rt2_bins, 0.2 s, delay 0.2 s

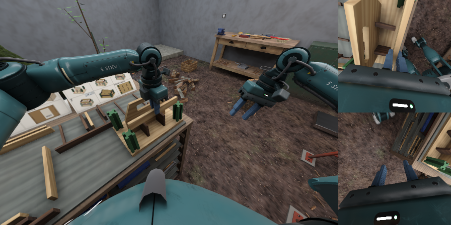R 400 -311 184, -1 31 -95, 20 93 30, 46. L 465 14 178, 1 -1 -100, -81 -59 0, 11. Base. Head -6 43. Camera 112 -8 489, 73 -7 -68, -10 -100 0

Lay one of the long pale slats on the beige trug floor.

0 128 128 128 128 128 128 148 128 128 125 129 129 127 255 128 128 128 128 128
